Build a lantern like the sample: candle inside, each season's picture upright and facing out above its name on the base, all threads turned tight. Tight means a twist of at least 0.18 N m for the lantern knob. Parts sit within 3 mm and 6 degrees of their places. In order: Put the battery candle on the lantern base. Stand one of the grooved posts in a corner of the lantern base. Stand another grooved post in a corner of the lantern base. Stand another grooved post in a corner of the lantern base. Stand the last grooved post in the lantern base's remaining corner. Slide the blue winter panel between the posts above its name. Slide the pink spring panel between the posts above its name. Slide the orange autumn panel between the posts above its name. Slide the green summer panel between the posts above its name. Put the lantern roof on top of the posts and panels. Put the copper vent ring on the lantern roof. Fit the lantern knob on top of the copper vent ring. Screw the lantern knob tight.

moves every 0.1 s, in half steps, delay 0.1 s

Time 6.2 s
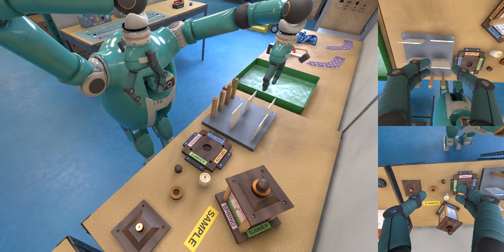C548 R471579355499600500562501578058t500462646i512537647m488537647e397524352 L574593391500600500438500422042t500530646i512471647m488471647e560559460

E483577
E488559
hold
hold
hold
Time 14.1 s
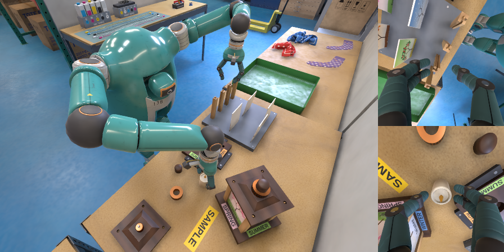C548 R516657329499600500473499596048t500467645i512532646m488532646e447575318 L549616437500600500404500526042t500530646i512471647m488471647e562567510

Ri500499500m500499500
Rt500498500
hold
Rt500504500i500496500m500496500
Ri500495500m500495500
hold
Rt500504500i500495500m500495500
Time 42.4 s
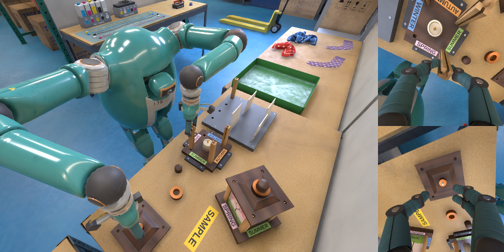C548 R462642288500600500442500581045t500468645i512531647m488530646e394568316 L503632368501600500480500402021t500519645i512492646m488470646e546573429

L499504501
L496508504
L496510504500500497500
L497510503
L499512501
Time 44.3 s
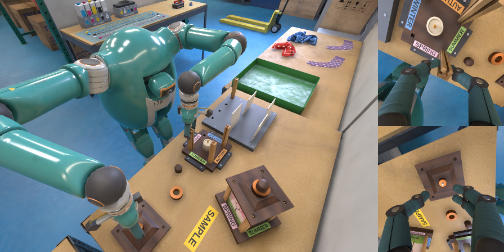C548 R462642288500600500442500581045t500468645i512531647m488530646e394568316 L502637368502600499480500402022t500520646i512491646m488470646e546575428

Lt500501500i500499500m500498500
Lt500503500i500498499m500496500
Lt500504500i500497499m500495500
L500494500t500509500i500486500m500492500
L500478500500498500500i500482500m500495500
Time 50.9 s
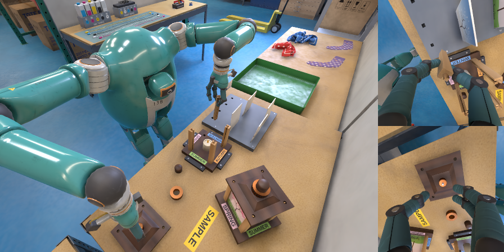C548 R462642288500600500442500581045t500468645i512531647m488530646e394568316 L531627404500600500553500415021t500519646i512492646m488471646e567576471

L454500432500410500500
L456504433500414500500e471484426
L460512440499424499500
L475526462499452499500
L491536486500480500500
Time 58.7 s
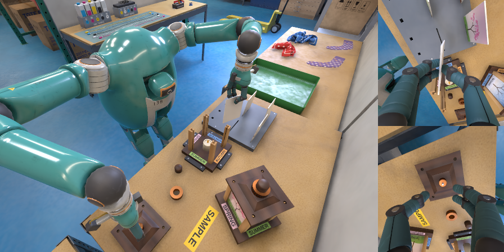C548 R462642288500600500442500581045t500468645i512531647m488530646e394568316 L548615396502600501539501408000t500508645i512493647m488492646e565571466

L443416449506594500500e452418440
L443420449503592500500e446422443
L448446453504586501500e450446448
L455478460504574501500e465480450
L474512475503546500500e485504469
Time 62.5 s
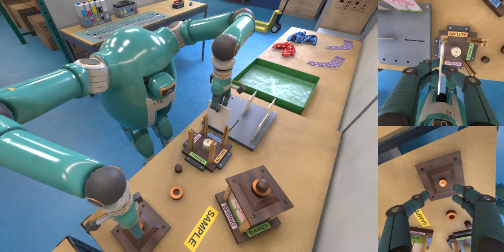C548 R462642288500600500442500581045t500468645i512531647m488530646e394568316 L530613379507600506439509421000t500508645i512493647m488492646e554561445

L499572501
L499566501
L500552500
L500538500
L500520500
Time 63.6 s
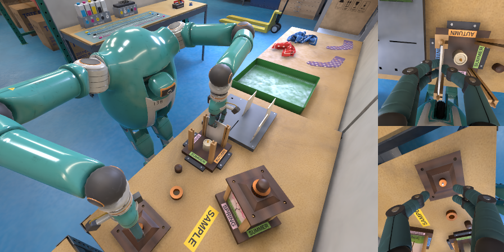C548 R462642288500600500442500581045t500468645i512531647m488530646e394568316 L530635379507600506440509421000t500508645i512493647m488492646e557571444

Lt500502500i500497500m500497500
L500498500t500503500i500496500m500496500
L500494500t500507500i500492500m500492500
L500480500500498500500t500510500i500490500m500491500
L500462500m500492500
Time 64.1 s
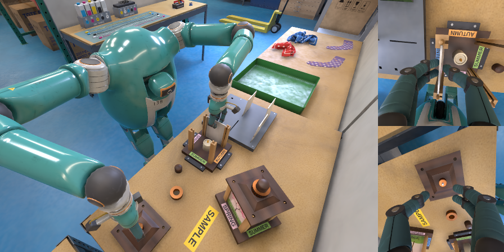C548 R462642288500600500442500581045t500468645i512531647m488530646e394568316 L530635379507600506440509421008t500513646i512488647m488488647e557571444

L506432500500496500500
L513410501499488499500
L543416504496462499500e498454523
L574436509494436500500e505464535
L594460512494422500500
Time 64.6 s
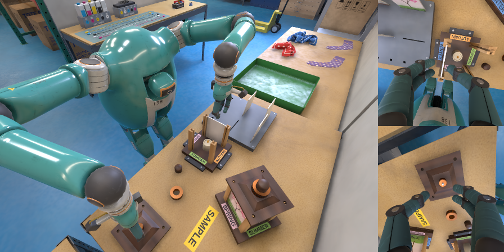C548 R462642288500600500442500581045t500468645i512531647m488530646e394568316 L532619379507600505446508416023t500521646i512480647m488480647e556562447

L598472510494418500500
L598480510494416500500
L597480512494414500500
L597482512494414500500
L595490510494418500500
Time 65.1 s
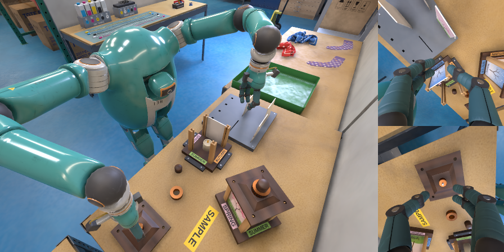C548 R462642288500600500442500581045t500468645i512531647m488530646e394568316 L559609382503600503525502403024t500521646i512480647m488480647e558559455

L587518510496426502500
L574550509497436500500
L547576506499458499500
L523588502499480499500
L506594500
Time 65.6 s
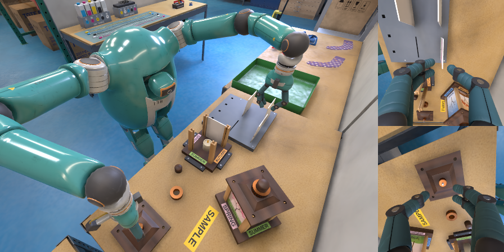C548 R462642288500600500442500581045t500468645i512531647m488530646e394568316 L580617385500600501577500436024t500521646i512480647m488480647e561564456

L501590501500500500500
L499570501
L499548499
L499524499
hold
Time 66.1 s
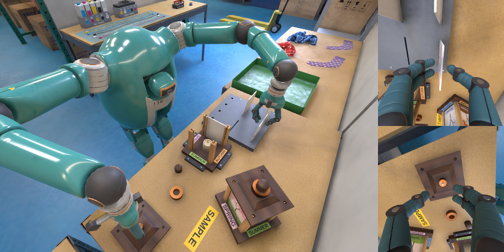C548 R462642288500600500442500581045t500468645i512531647m488530646e394567316 L581637385500600501579500438024t500521646i512480647m488480647e563574457

hold
L499502501t500496500i500505500m500504500
L499504501499500501500t500495500i500506500m500505500
Lt500495500i500506500m500505500
Lt500495500i500506500m500505500
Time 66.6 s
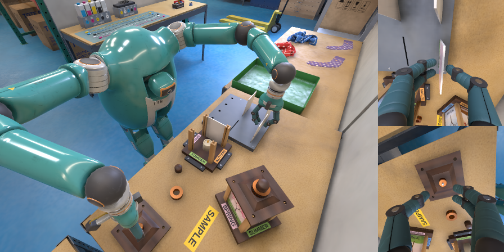C548 R462642288500600500442500581045t500468645i512531647m488530646e394567316 L580639385500600500579500438018t500518646i512483647m488482647e563575457

Lt500495500i500506500m500505500
Lt500495500i500506500m500505500
Lt500495500i500506500m500505500
Lt500495500i500506499m500505500
Lt500495500m500505500
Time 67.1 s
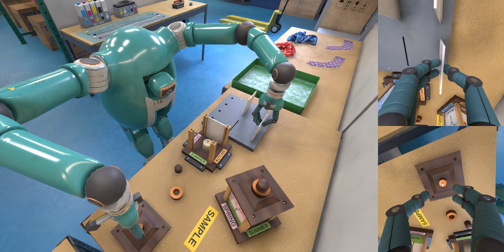C548 R462642288500600500442500581045t500468645i512531647m488530646e394567316 L580639385500600500579500438002t500510646i512492647m488490647e564575458

Lt500499500i500503499m500501500
Lt500494497i500506497m500503498
Lt500490494i500510495m500507496
Lt500487493i500512495m500509496
hold
L500496500
L500480500
L500456500e496472499
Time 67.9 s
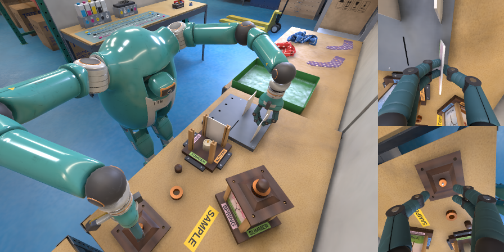C548 R462642288500600500442500581045t500468645i512531647m488530646e394567316 L580638385500600500579500438000t500508645i512493647m488493646e564575458

L500420500
L499392499
L491378497
L479380496501500501500
L446398493
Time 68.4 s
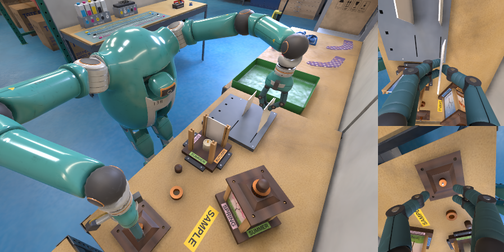C548 R462642288500600500442500581045t500468645i512531647m488530646e394568316 L579613384500600500579500438000t500508645i512494647m488492646e561564457

L412420488503502503500
L389450486
L377476485503500503500
L374488485503500503500
L374490485504500504500
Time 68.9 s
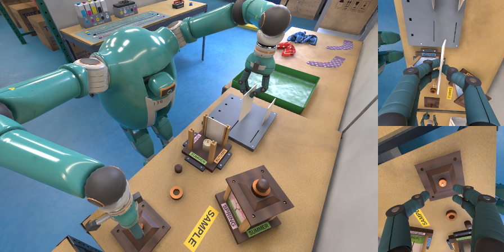C548 R462642288500600500442500581045t500468645i512531647m488530646e394568316 L553598381498600502578503438000t500508645i512494647m488492646e556553455

L372490484e471474470
L372490484503500503500e465472464
L375490486503500503500
L386498486502500504500
L426514491502500504500
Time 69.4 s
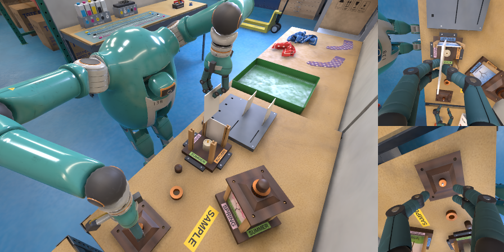C548 R462642288500600500442500581045t500468645i512531647m488530646e394568316 L522595378497600505578505438000t500508645i512494647m488492646e548547446

L466528495
L490524499
hold
hold
hold
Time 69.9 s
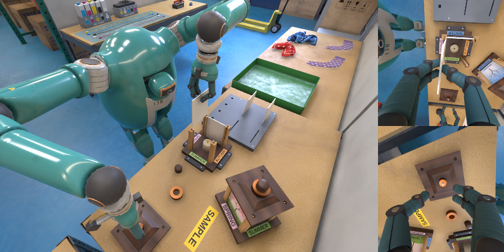C548 R462642288500600500442500581045t500468645i512531647m488530646e394568316 L511599377495600505578507438000t500508645i512494647m488492646e545547442

L501506501500494503500
L503512503502490504500
L503510503503492503500
L501502501
hold
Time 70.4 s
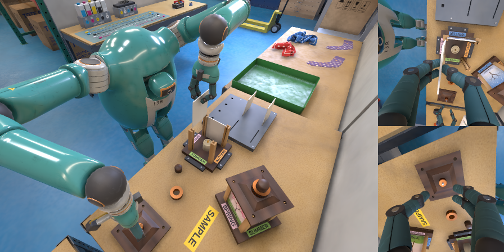C548 R462642288500600500442500581045t500468645i512531647m488530646e394568316 L512601377493600506581509442000t500508645i512494647m488492646e546548442

hold
L500502500
L500504500
L500504500
hold
hold
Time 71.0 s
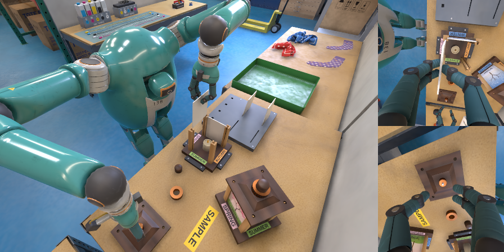C548 R462642288500600500442500581045t500468645i512531647m488530646e394568316 L512602377493600506581509442000t500508645i512494647m488492646e546549442

L500502500499500501500
L499506501
L499508501
L500510500
L500512500t500489495i500511495m500509496
L500512500
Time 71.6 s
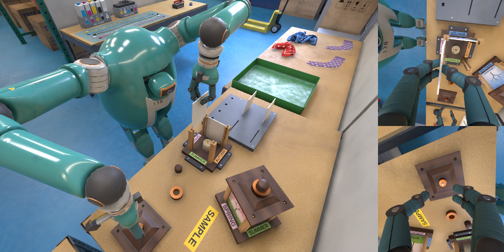C548 R462642288500600500442500581045t500468645i512531647m488530646e394568316 L512603377493600506581509442000t500508645i512494647m488492646e547549442

L500508500
hold
hold
L500516500
L500536500
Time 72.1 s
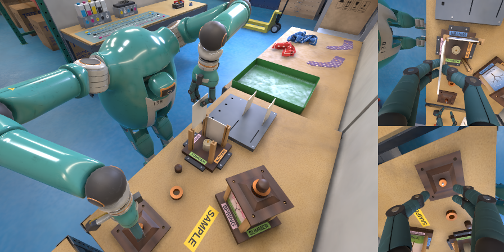C548 R462642288500600500442500581045t500468645i512531647m488530646e394568316 L512605377493600506581509442000t500508645i512494647m488492646e547550442

L500552500
L500560500
L500568500501502499500
L500570500
L500570500500500500500
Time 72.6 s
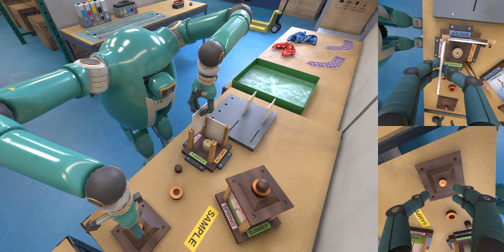C548 R462642288500600500442500581045t500468645i512531647m488530646e394568316 L512619377493600506581509442000t500508645i512494647m488492646e550556441

L501568501
L501554501
L500536500
L500518500
L500506500
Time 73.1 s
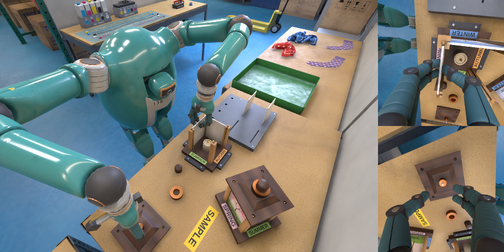C548 R462642288500600500442500581045t500468645i512531647m488530646e394568316 L512634377493600506581509442000t500508645i512494647m488492646e551564439

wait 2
Lt500492496i500509496m500507497
Lt500497499i500503499m500502499
Lt500501500i500499500m500499500
L500500500500498500500t500502500i500498500m500498500
L500498500t500503500i500497500m500497500
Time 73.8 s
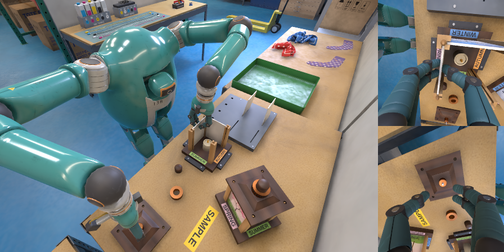C548 R462642288500600500442500581045t500468645i512531647m488530646e394568316 L512635377493600506581509442001t500510645i512492647m488491647e552565439

L500494500t500504500i500496500m500496500
L500478500t500511500i500488500m500490500
L503456500t500509500i500489499
L511424503
L527406512
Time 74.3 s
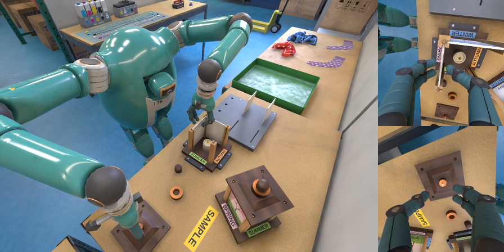C548 R462642288500600500442500581045t500468645i512531647m488530646e394568316 L512628377493600506581509442021t500520645i512482647m488482647e551562439

L564430528499500499500i500499500e517464552
L600470543499502499500
L619496549499502499500
L622504549498502496500
L620506550498502496500
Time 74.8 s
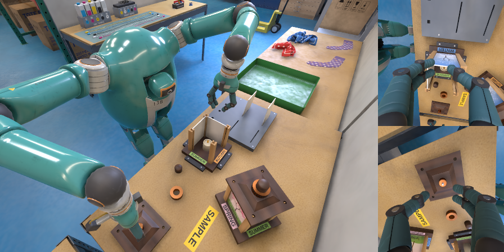C548 R462642288500600500442500581045t500468645i512531647m488530646e394568316 L535616387494600504581507442024t500521645i512480646m488480647e557557454

L620508550498502496500
L622508549498502496500
L620506550498502496500
L620506550497502497500
L619506549497502497500e508510541
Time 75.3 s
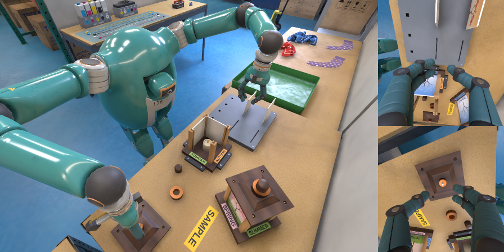C548 R462642288500600500442500581045t500468645i512531647m488530646e394568316 L567618400497600503580504440024t500521645i512480646m488480647e564561472

L619508549498502496500e505508530
L616512546497502494500
L596532538498502496500
L567554528500502497500
L536566515
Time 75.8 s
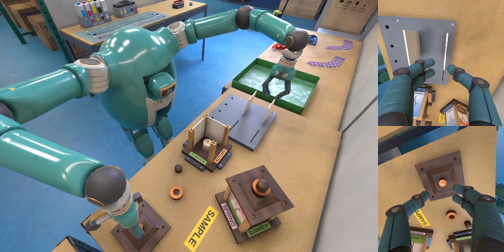C548 R462642288500600500442500581045t500468645i512531647m488530646e394568316 L596624412499600501579501438024t500521645i512480646m488480647e566566480

L513564504
L500556500
L497546500
L499528499
L500510500
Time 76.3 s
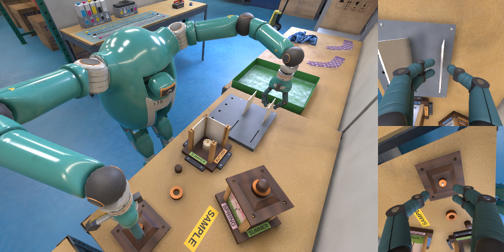C548 R462642288500600500442500581045t500468645i512531647m488530646e394568316 L599638413500600501579501438024t500521645i512480646m488480647e568573480

hold
hold
L500500500499500499500t500496500i500504500m500504500
Lt500495500i500505500m500505500
Lt500495500m500505500
Lt500495500i500505500m500505500
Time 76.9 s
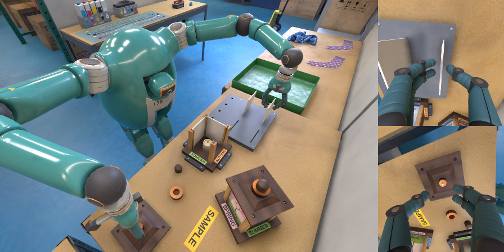C548 R462642288500600500442500581045t500468645i512531647m488530646e394568316 L599639413500600500579500438018t500518645i512483646m488483647e568573481

Lt500495500i500505500m500505500
Lt500495500i500505500m500505500
Lt500495500i500505500m500505500
Lt500495500i500505500m500505500
Lt500495500i500505500m500505500
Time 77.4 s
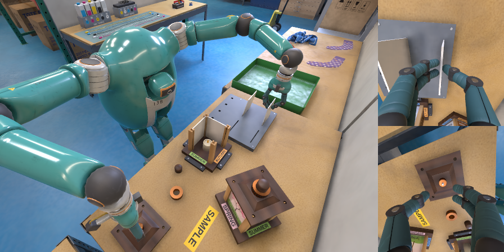C548 R462642288500600500442500581045t500468645i512531647m488530646e394568316 L599639413500600500579500438004t500511645i512489647m488490647e568573481

Lt500500499i500505500m500501500
Lt500496498i500503498m500504498
Lt500491495i500506496m500507496
Lt500486493i500508495m500510495
Lt500487494m500509496
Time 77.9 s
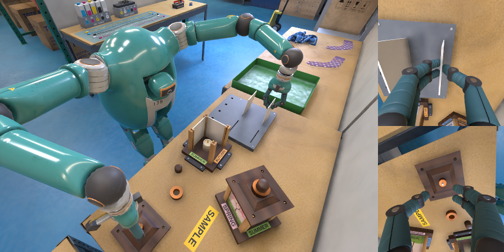C548 R462642288500600500442500581045t500468645i512531647m488530646e394568316 L599639413500600500579500438000t500509645i512493646m488493647e568573481

L500496500i500508497
L500482500
L498462496500504500500
L487444482500522500500
L474438464500544500500
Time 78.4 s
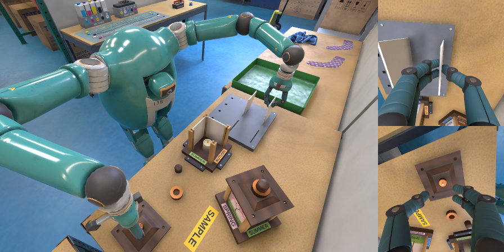C548 R462642288500600500442500581045t500468645i512531647m488530646e394568316 L599635413500600500578500437000t500508645i512492646m488493646e567572480

L462446447499566499500
L453460436499580499500
L449466432500586497500e490484449
L449466429500588497500e486482445
L449466432500588497500
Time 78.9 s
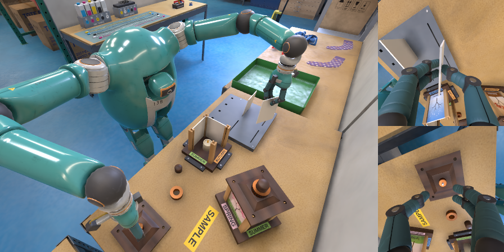C548 R462642288500600500442500581045t500468645i512531647m488530646e394568316 L589622399501600499528499404000t500508645i512492646m488493646e565567471

L446466435500588497500
L443468441500588497500
L440468444500588497500
L438466447501586496500
L434466451501588496500
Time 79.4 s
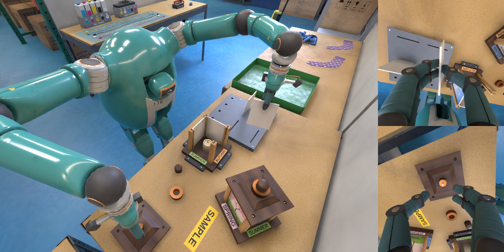C548 R462642288500600500442500581045t500468645i512531647m488530646e394568316 L574613382503600498449500414000t500508645i512492646m488493646e561564457

L429468455501588496500
L427468461501588496500
L424466464501588496500
L423466468503586494500
L421466470503586494500
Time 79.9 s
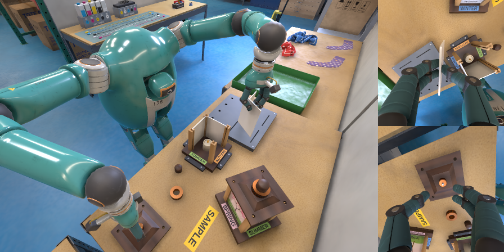C548 R462642288500600500442500581045t500468645i512531647m488530646e394568316 L555604370505600496402504478000t500508645i512492646m488493646e555560446

L421468470504588496500e466478463
L423470471504584496500
L431476474504576496500
L454500481503550497500
L479522491501524499500
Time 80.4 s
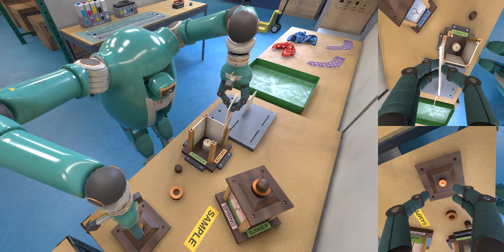C548 R462642288500600500442500581045t500468645i512531647m488530646e394568316 L534596363507600495416508553000t500508645i512492646m488493646e546556436

L494524497500508500500
L500508500
hold
hold
L500510500500502500500
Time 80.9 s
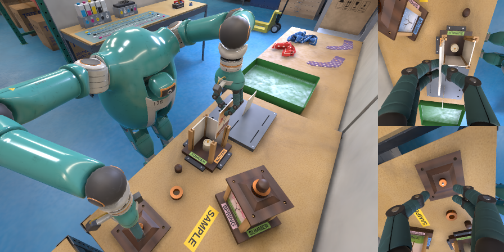C548 R462642288500600500442500581045t500468645i512531647m488530646e394568316 L532599361507600495422509562000t500508645i512492646m488493646e546557435

L501520499500504500500
L501516499
hold
hold
L499500501
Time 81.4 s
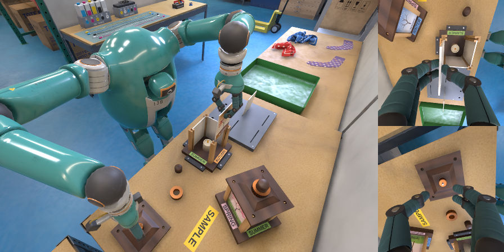C548 R462642288500600500442500581045t500468645i512531647m488530646e394568316 L532602361507600495423509563000t500508645i512492646m488493646e547559435

L500504500
L500510500
L500512500
L500512500
L501510501t500489495i500510496
